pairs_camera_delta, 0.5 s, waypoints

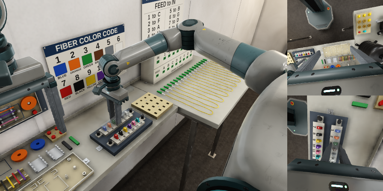R -123 104 877, 0 83 56, -77 -36 52, 28. L -230 99 402, 0 82 57, -65 43 -62, 128. Base. Camera 627, 0 -83 -56

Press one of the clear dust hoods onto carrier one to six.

R: position x=+0 y=-1 z=+0 grip=-10 | L: position x=-2 y=+0 z=+2 rotation rx=-0.1 ry=+0.0 rz=+0.0 | base forward=+0 left=+0 turn_left=+0.0
